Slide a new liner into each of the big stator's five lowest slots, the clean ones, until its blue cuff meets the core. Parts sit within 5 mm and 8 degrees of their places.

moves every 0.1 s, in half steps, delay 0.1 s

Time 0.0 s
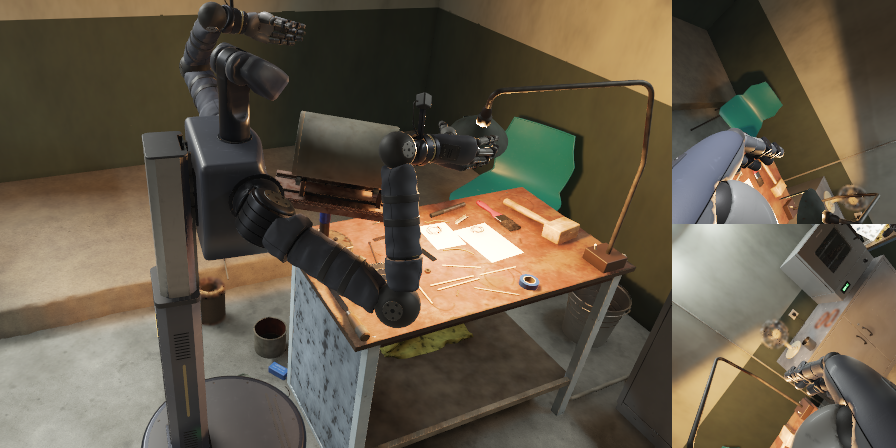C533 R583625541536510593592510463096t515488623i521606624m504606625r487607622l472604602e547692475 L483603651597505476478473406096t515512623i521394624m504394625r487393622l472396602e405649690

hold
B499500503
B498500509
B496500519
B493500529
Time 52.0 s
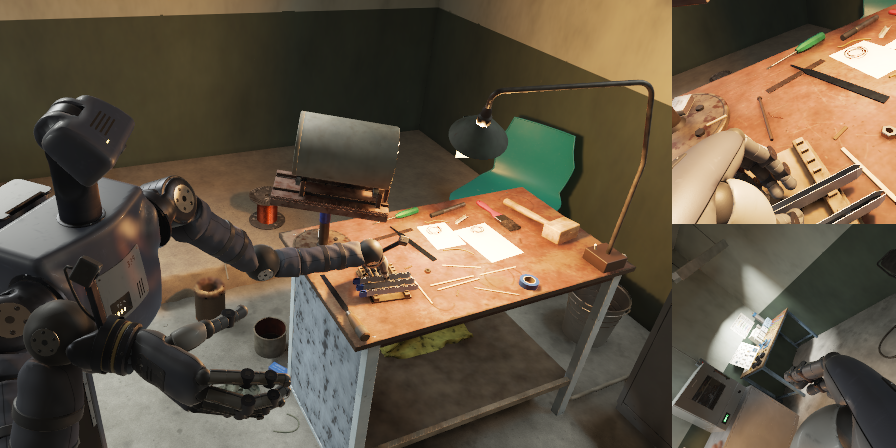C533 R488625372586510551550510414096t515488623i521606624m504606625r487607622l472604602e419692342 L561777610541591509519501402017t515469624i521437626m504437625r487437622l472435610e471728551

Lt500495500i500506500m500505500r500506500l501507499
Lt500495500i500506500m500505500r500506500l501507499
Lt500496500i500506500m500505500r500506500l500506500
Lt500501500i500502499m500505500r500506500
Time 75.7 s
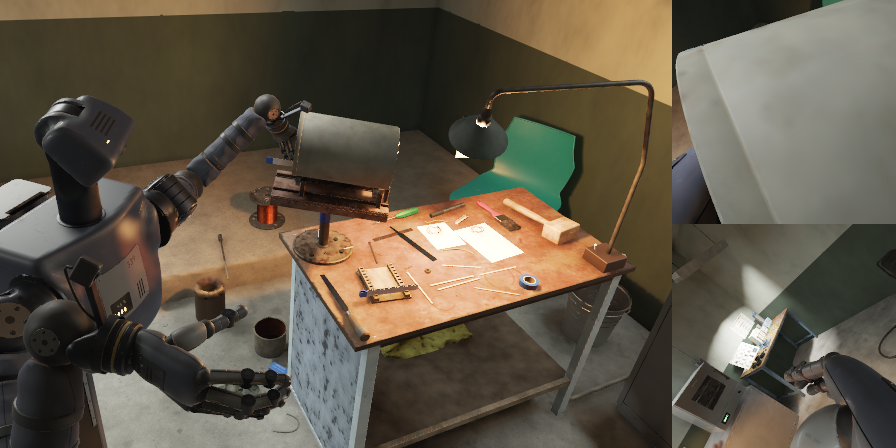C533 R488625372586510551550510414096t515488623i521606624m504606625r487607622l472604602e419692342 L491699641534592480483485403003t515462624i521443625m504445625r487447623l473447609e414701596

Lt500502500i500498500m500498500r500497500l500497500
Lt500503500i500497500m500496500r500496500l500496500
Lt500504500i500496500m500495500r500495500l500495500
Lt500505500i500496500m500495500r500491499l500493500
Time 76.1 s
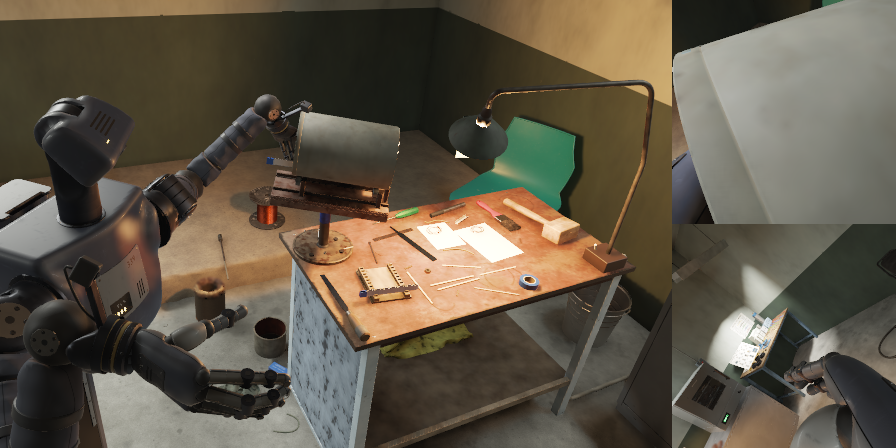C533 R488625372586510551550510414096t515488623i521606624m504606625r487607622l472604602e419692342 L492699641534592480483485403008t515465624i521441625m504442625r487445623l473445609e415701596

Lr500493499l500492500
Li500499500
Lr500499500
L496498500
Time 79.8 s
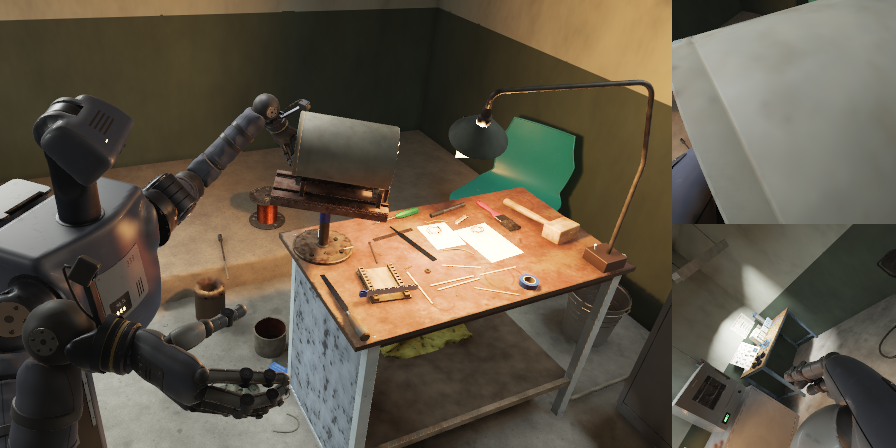C533 R488625372586509551550510414096t515488623i521606624m504606625r487607622l472604602e419692342 L493700638536589471478478405016t515469624i520439625m504438625r487437622l473435609e416702596

L500498500500498498500
L478494501500494498500
L449492502498490496500i501497501
L419500500498482496500i500499500
L402510498499478494500i500501500
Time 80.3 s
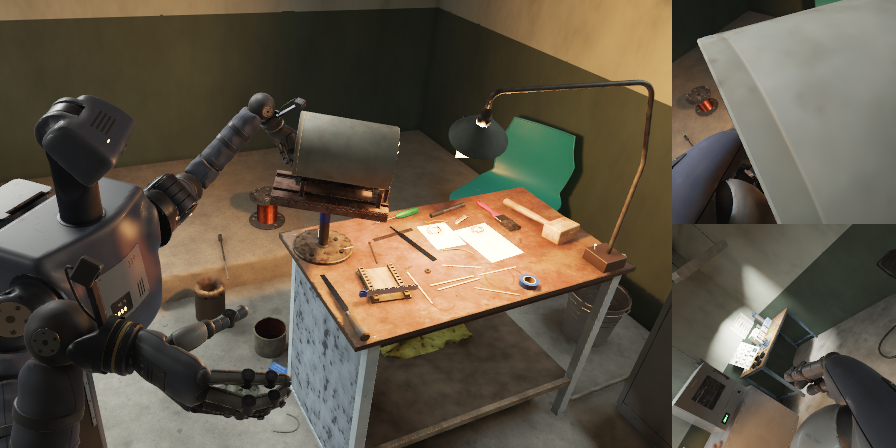C533 R488625372586510551550510414096t515488623i521606624m504606625r487607622l472604602e419692342 L488699638539588473482478404017t515469624i521436626m504438625r487437622l473435609e413704594

R498500502 L398532490497476494500e437550456
L412554481497476496500e434558446
L431572474497478496500
R502500498 L447582469497480496500
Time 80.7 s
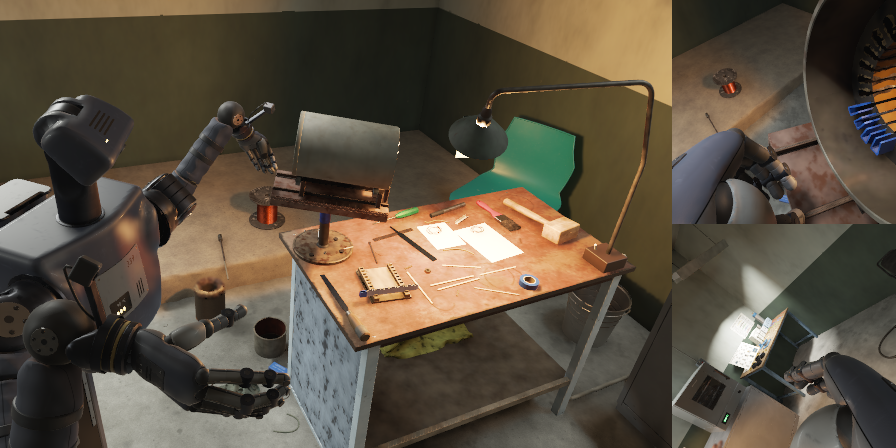C533 R488625372586510551550510414096t515488623i521606624m504606625r487607622l472604602e419692342 L467705637547586479498477403017t515469624i521437626m504438625r487437622l473435609e400715585

L466590464497482496500
R498500498 L485594460496482498500
L505596460498484498500
L521594460498486498500
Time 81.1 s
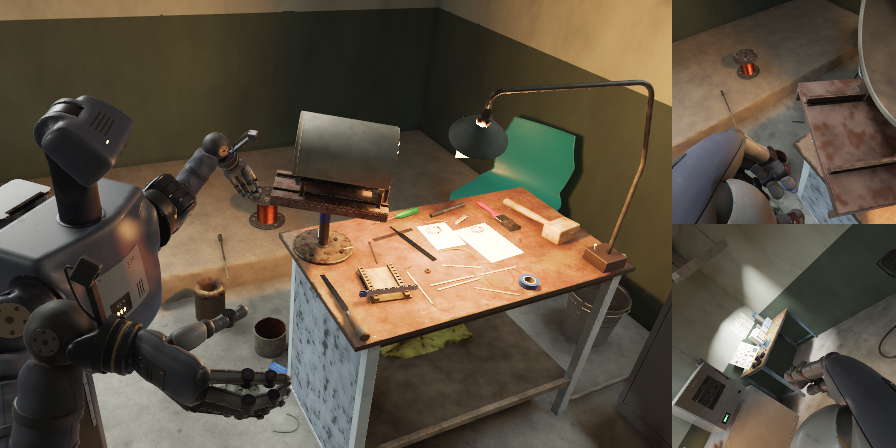C533 R488625372586510551550510414096t515488623i521606624m504606625r487607622l472604602e419692342 L459724629553584485512475404017t515469624i521437626m504438625r487437622l473435609e393729568

L537588458498488500500
L549582460500490500500
L563572461502494502500
L575560463504496502500e535522476
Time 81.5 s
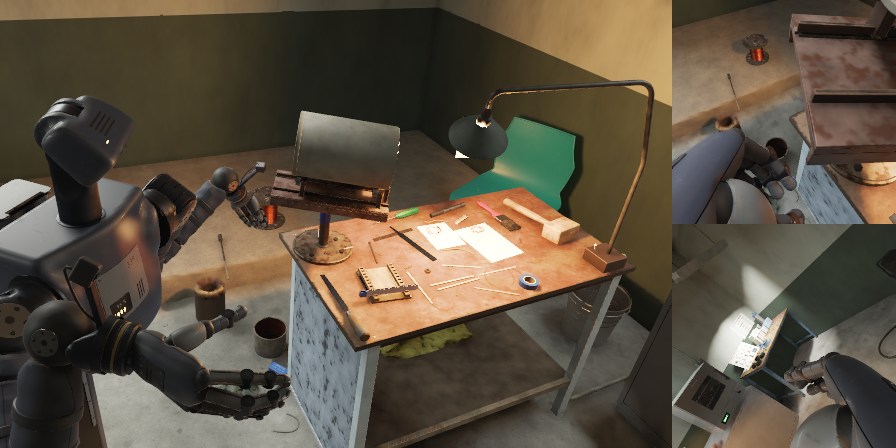C533 R488625372586510551550510414096t515488623i521606624m504606625r487607622l472604602e419692342 L467744621555583489521474406017t515469624i521437626m504438625r487437622l473435609e395739554

L587546464503496504500e546518489
L593538467503496504500e559516497
L596530471505498505500
L598526474505500505500
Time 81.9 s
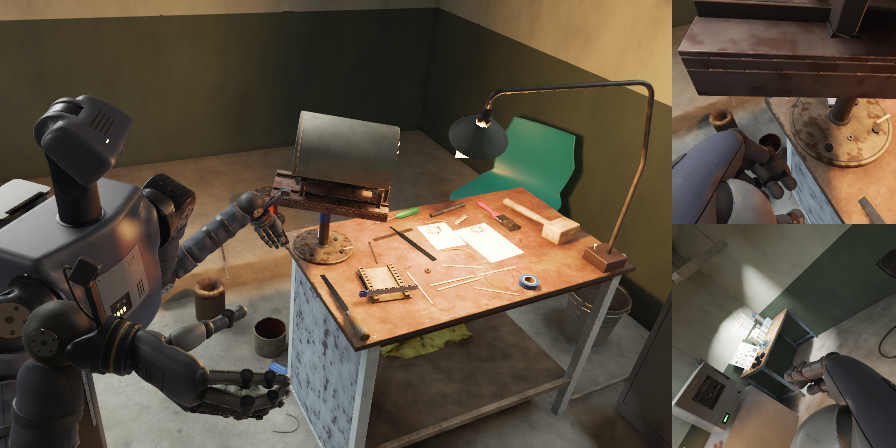C533 R488625372586510551550510414096t515488623i521606624m504606625r487607622l472604602e419692342 L485755613553585493524477406017t515469624i521437626m504438625r487437622l473435609e405743550

L600520474505502505500
L600518476507502507500e575500511
L602514476507502507500e577496511
L602512476507502505500e580494508
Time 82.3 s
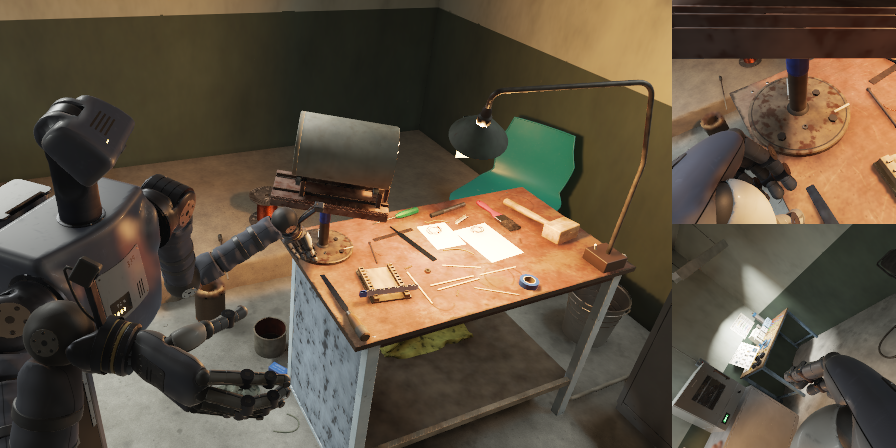C533 R488625372586510551550510414096t515488623i521606624m504606625r487607622l472604602e419692342 L507760607549587497524483405017t515469624i521437626m504438625r487437622l473435609e421745552

L601512478508502503500e580490502
L603512478508502503500e583486500
L603512478507504505500
L601512478507504505500
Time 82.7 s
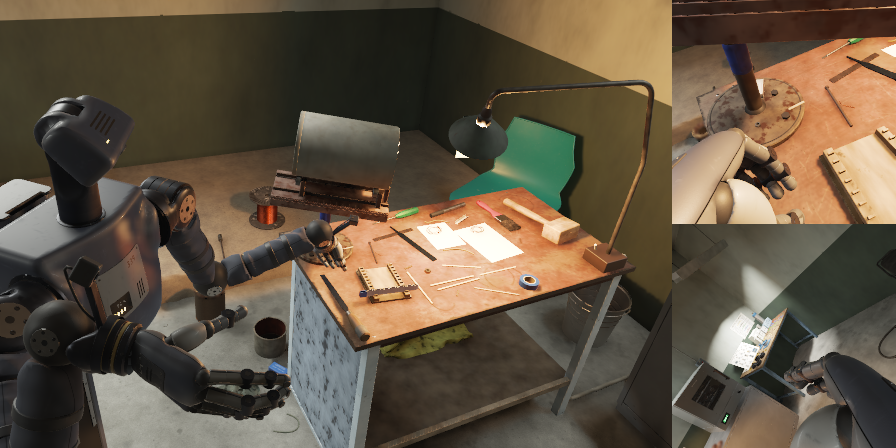C533 R488625372586510551550510414096t515488623i521606624m504606625r487607622l472604602e419692342 L529763602546589501523490403017t515469624i521437626m504438625r487437622l473435609e440743552

L601510478510504503500
L599512478510504503500
L585510482508504503500
L568508484506502503500
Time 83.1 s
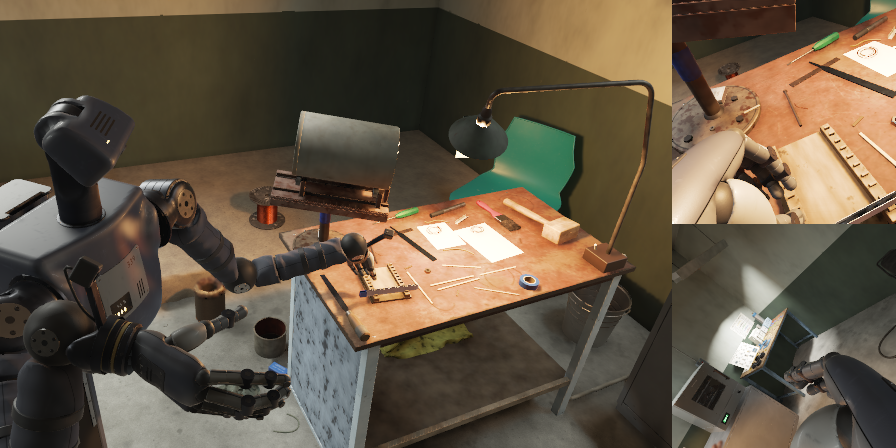C533 R488625372586510551550510414096t515488623i521606624m504606625r487607622l472604602e419692342 L552766597542590506521497402017t515469624i521437626m504438625r487437622l473435609e459737549

L548506490
L529504493502502500500
L513502495
L502500498
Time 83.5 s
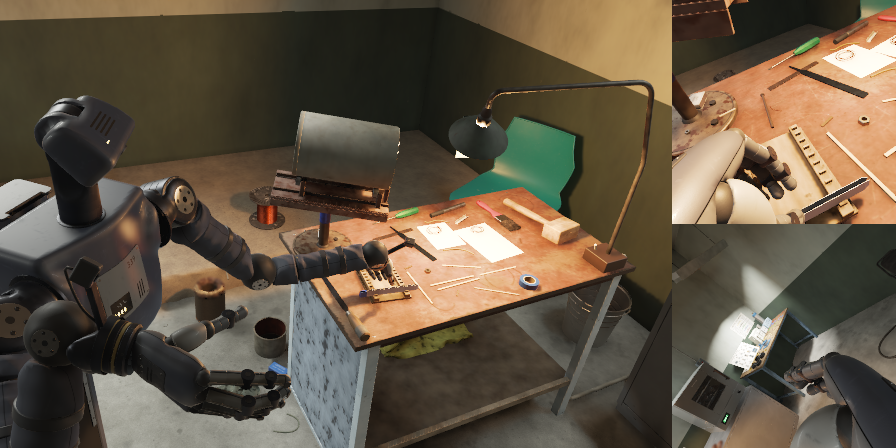C533 R488625372586510551550510414096t515488623i521606624m504606625r487607622l472604602e419692342 L563768594541591509519500402017t515469624i521437626m504438625r487437622l473435609e469731547

hold
hold
L505516505
L513530508498500498500
L511534505
